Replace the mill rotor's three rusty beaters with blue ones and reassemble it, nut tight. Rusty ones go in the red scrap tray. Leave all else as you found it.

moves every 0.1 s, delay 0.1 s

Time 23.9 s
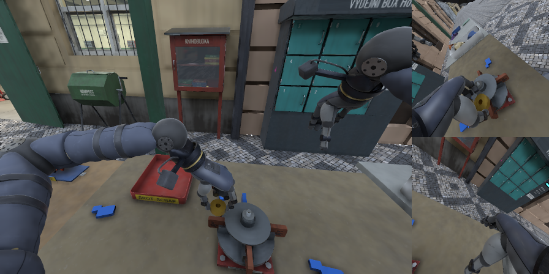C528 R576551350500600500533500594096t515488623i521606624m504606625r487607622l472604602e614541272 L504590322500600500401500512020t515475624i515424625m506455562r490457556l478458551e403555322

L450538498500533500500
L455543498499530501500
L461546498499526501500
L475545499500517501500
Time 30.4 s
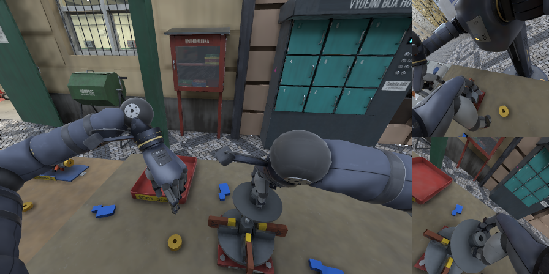C528 R536580326500600500522500598030t516524624i525570626m506568625r490541557l479541552e607548281 L476582321500600500428500570035t515488624i515419625m506457574r490460566l478461559e392558314

R553520521501511500500
R549529520500510500500i495476492r500502499
R545534518500509500500
R543539517500509500500
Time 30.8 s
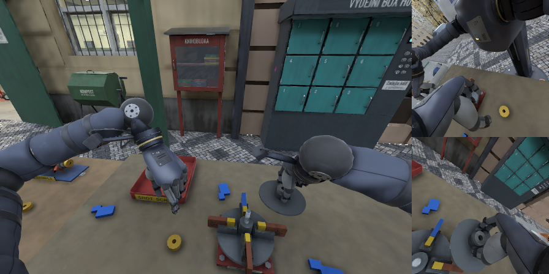C528 R558590335500600500537501593030t516524624i525570626m505568625r490542556l478542551e617553272 L476582321499600500428500570035t515488624i515419625m506457574r490460566l478461559e391558313

R540543515501509500500
R535545513501508500500
R526545510501506500500
R514542506
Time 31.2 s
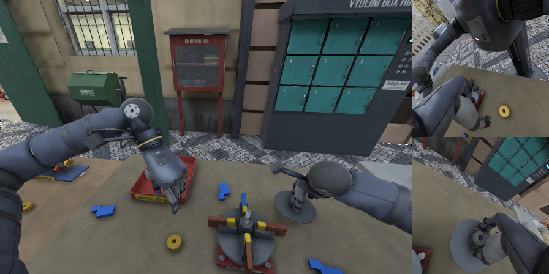C528 R574610342500600500548501588030t516524624i525571626m505568625r490543556l478542551e622563265 L476582321499600500428499570035t515488624i515419625m506457574r490460566l478461559e391558313

R504534502
R499524499
R498513499
R499504499
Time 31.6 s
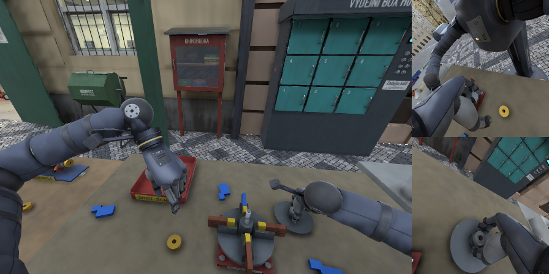C528 R577625342500600500549500587030t516524624i525571626m505568625r490543556l478542551e622571264 L476582321499600500428499570035t515488624i515419625m506457574r490460566l478461559e392558313

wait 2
R500501499t502523493i497486496m501490496
Rt500502500i500499500m500499500
Rt500499500i500501500m500501500
Rt500497500i500502500m500502500
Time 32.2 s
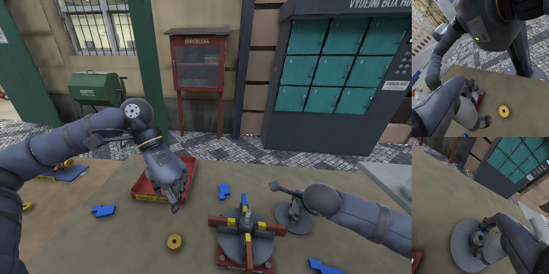C528 R577625343500600501549500587031t516524624i525571626m505568625r490543556l478542551e623572264 L476582321499600500428499570035t515488624i515419625m506457574r490460566l478461559e392558314

Rt500497500i500503500m500503500
Rt500493500i499506500m500507500r500499502l500499501
Rt500491500i499509500m501512500r500498504l500498504
R500498500t500493500i499505499m501508500r500497505l501497504
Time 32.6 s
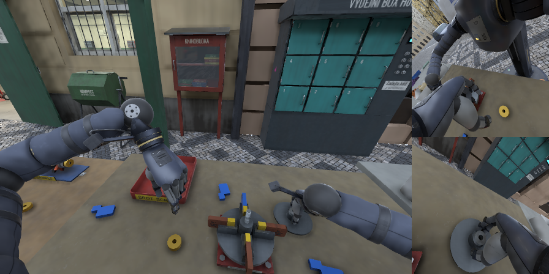C528 R577625343500600500549500587039t516520624i525575626m505572625r490543556l478542551e623572264 L476582321499600500428499570035t515488624i515419625m506457574r490460566l478461559e392558314

R500492500t500497500r500499506l501499505
R500484500
R500478500m500499500r500500504l500500503
R498475499
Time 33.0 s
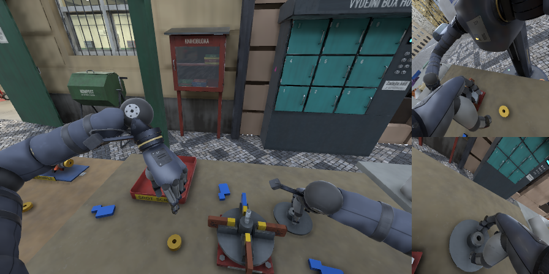C528 R577622343500600500549500587052t515513624i524580625m506581625r490541563l479539557e623570264 L476582321499600500428499570035t515488624i515419625m506457574r490460566l478461559e392558314

R495481497499499500500r500500502l500500502
R492489496499498500500
R495496497500498499500r500500501
hold
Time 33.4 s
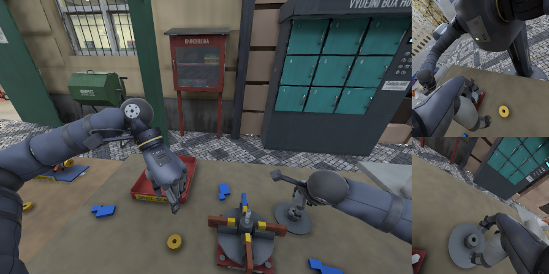C528 R575614342500600500548500588052t515513624i524580625m506580626r490541565l478539559e623566265 L476582321499600500428499570035t515488624i515419625m506457574r490460566l478461559e392558314

R500500500500500500500
hold
hold
Rt500498500i499504501m500496498
Rt499490501i496512502m499479488
